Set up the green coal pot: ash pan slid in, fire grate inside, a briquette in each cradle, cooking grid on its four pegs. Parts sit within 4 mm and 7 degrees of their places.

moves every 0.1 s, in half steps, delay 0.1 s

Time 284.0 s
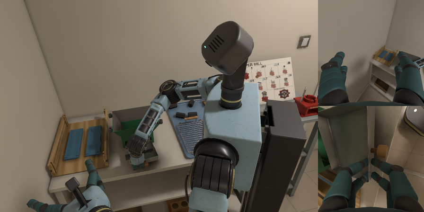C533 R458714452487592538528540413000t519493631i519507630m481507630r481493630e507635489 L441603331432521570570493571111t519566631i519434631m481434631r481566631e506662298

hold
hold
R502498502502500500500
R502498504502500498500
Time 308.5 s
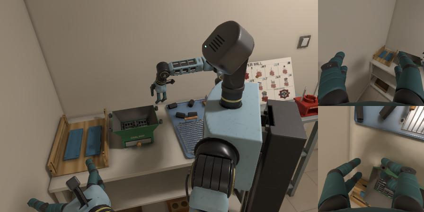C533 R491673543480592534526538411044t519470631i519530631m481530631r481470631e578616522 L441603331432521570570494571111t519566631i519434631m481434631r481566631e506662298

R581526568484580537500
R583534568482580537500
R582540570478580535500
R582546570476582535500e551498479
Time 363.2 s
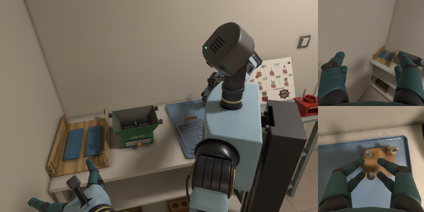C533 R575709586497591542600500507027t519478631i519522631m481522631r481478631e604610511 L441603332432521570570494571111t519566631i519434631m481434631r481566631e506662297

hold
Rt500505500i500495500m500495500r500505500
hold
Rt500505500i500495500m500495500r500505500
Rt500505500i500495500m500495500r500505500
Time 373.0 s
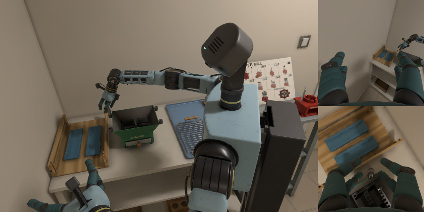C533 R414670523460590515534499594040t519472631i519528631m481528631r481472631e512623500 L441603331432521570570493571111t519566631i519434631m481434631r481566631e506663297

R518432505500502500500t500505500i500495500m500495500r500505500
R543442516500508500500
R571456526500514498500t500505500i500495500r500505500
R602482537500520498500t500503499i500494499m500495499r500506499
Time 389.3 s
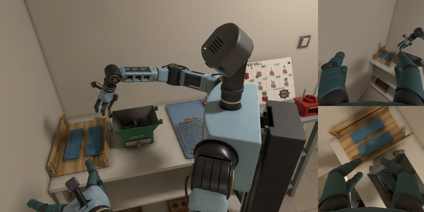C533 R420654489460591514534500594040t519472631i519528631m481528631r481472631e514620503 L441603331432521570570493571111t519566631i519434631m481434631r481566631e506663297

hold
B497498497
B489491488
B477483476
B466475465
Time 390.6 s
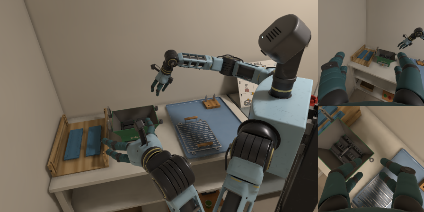C533 R494654532465590524557501582040t519472631i519528631m481528631r481472631e588620520 L474602374452521585586494550111t519566631i519434631m481434631r481566631e526662323

hold
hold
hold
hold
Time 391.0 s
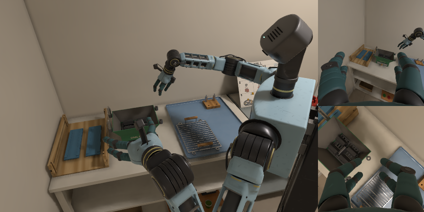C533 R492654531466591524558500582040t519472631i519528631m481528631r481472631e588620520 L471603373452521585586493550111t519566631i519434631m481434631r481566631e526663323

hold
hold
hold
hold
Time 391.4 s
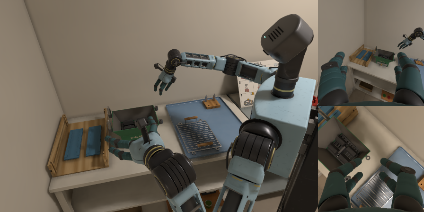C533 R494654532465591524558500582040t519472631i519528631m481528631r481472631e588620520 L473603374452521585586494550111t519566631i519434631m481434631r481566631e526663323

hold
hold
hold
R514504509500502500500
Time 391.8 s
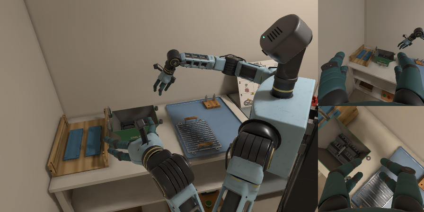C533 R494654531465591524558500582040t519472631i519528631m481528631r481472631e588620520 L473603373452521585586493550111t519566631i519434631m481434631r481566631e526663323

R527512519500506500500t500505500i500496500m500496500r500505500
R550524541498510502500
R573534562498516502500t500505500i500496500m500496500
R592544577498520502500t500501500i500499500m500499500r500501500
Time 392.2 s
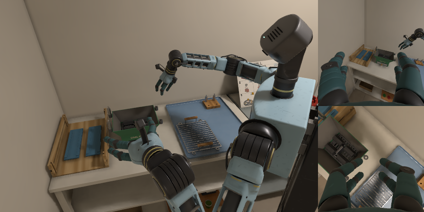C533 R498656535466591525561500580033t519476631i519525631m481525631r481476631e594622523 L472603373452521585586493550111t519566631i519434631m481434631r481566631e526663323

R602550585498522502500t500506498i500491498m500491498r500509498
R606552588498522502500t500501500i500498500m500498500r500501500
R608552590498524500500t500506499i500492498m500492498r500508498
R608552590498524500500t500498501i500502501m500502501r500498501
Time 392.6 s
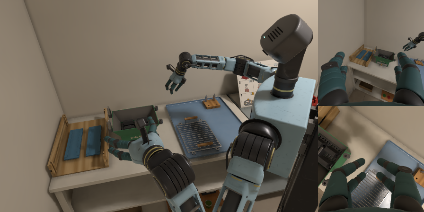C533 R515665549468590528570502572025t519480630i519521630m481520630r481480630e610625528 L473603374452521585586493550111t519566631i519434631m481434631r481566631e526663323

R608552590498524500500i500502501
R608552588500524500500r500496501
R608552588500524498500
R606552588500524498500t500499500
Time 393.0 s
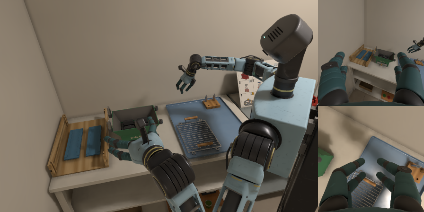C533 R532673564472591532579503561027t519479631i519522631m481521631r481479631e624627529 L473603374452521585586493550111t519566631i519434631m481434631r481566631e526663323

R606552590500524498500
R606552590500524498500
R606552588502524498500
R606550588502524498500
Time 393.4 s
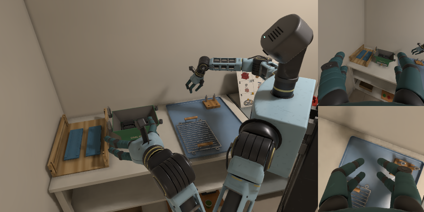C533 R549682579477591535587503550028t519478631i519522631m481521631r481478631e632627529 L473603374452521585586493550111t519566631i519434631m481434631r481566631e526663323

R606552586502526498500
R596554579502524498500
R583554568504520498500
R558546547502514498500
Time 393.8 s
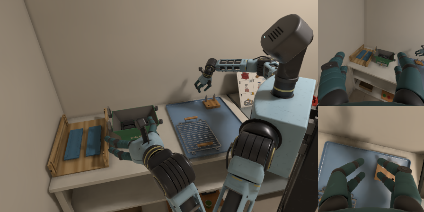C533 R566691593483591538593501538028t519478631i519522631m481522631r481478631e636628528 L473603374452521585586494550111t519566631i519434631m481434631r481566631e526663323

R537536528502508498500
R517522511
R508510502
hold
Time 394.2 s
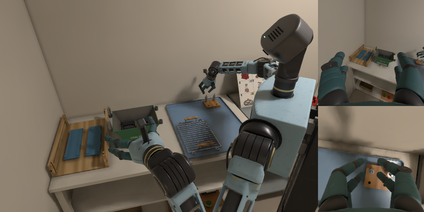C533 R572697598486591539594500533028t519478631i519522631m481522631r481478631e636630528 L473603374452521585586494550111t519566631i519434631m481434631r481566631e526663323

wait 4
R500498498
R498498496
hold
hold
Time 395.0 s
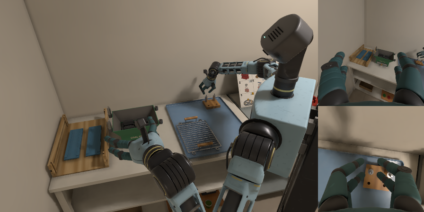C533 R572697598486591540594500533028t519478631i519522631m481522631r481478631e636630528 L473603374452521585586494550111t519566631i519434631m481434631r481566631e526663323

hold
R500504498
R500512500
R502526500
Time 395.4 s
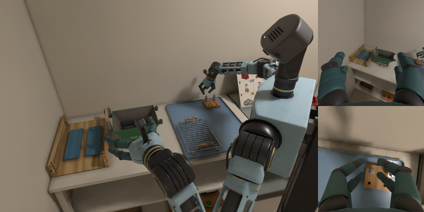C533 R572698598486591540594500533028t519478631i519522631m481522631r481478631e635630528 L473603374452521585586494550111t519566631i519434631m481434631r481566631e526663323

R502538500
R500546498
R500548498
R502540498
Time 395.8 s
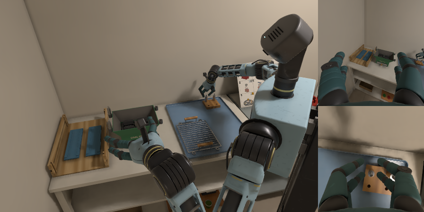C533 R571705598486591540594500533028t519478631i519522631m481522631r481478631e633633527 L473603374452521585586494550111t519566631i519434631m481434631r481566631e526663323

R502530498
hold
hold
hold
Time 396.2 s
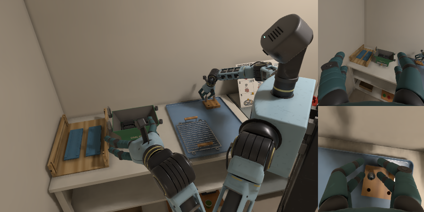C533 R572709598486591540594500533028t519478631i519522631m481522631r481478631e632634527 L473603374452521585586494550111t519566631i519434631m481434631r481566631e526663323

hold
Rt500510500i500490500m500491500r500510500
Rt500503499i500495499m500495499r500505499
Rt500504500i500497500m500497500r500503500
Rt500504500i500496500m500496500r500504500
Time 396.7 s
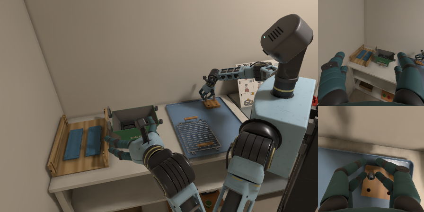C533 R572709598486591540594500533017t519483631i519516631m481517631r481483631e632634527 L473603374452521585586494550111t519566631i519434631m481434631r481566631e526663323

Rt500504500
Rt500504500i500496500m500496500r500504500
Rt500501499i500498499m500496499r500504499
Rt500502499i500496498m500494498r500506498
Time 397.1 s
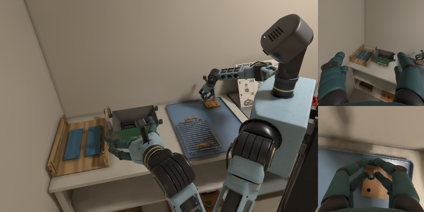C533 R572709598486591540594500533009t519488630i519512630m481516631r481485631e632634527 L473603374452521585586494550111t519566631i519434631m481434631r481566631e526663323

R502496500m500494497r500506497
R502492500
R502482500
R500470498
R498458494
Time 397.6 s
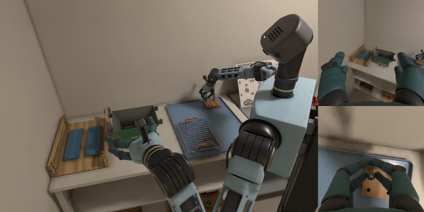C533 R572708599486591540594500533005t519489630i519510629m481515631r481485631e633633527 L473603374452521585586494550111t519566631i519434631m481434631r481566631e526663323

R491448489500498500500
R473442479500494500500
R452440463500490500500
R429444444498486498500
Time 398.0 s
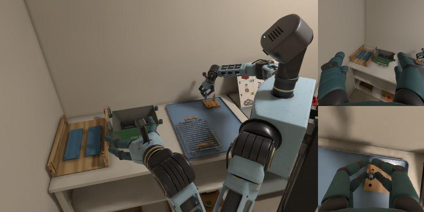C533 R569700597485591540594500535005t519489630i519510629m481515631r481485631e634631528 L473603374452521585586494550111t519566631i519434631m481434631r481566631e526663323

R409448431498482498500
R398450421498478498500e462492506
R392452418498476500500
R390452416498476500500
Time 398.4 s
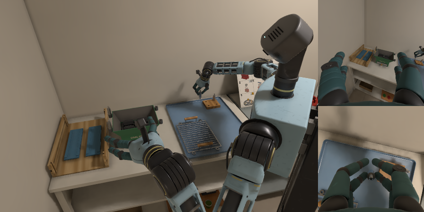C533 R554691586482591537590499544005t519489630i519510629m481515631r481485631e629629528 L473603374452521585586494550111t519566631i519434631m481434631r481566631e526663323

R390452414498476500500
R390452416498476500500
R390452414498476500500
R390452416500476500500
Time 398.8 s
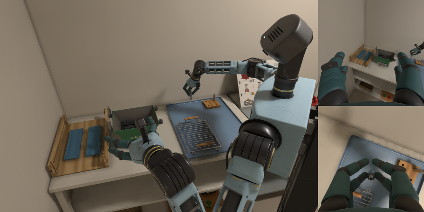C533 R535684572478592534583500556005t519489630i519510629m481515631r481485631e619629529 L473603374452521585586494550111t519566631i519434631m481434631r481566631e526663323

R390450416500476502500
R390452416500476502500
R390452416500478502500
R390452416500478502500
